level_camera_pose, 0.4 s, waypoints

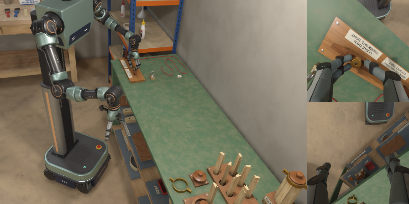R -118 1057 1068, 0 100 0, 35 0 94, 126, tips 0 -75 146, 12 74 147, -12 74 147. L -51 1173 1891, 0 100 0, -80 0 61, 28, tips 0 23 146, 12 -22 147, -12 -22 147. Base. Camera 1246, 6 62 78, 100 -9 0
R471764517500600500535500594126t500500500i500500500m500500500 L487793723500600500420500561028t500500500i500500500m500500500 B500500500

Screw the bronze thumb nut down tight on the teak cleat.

L487793722500600500404500471028
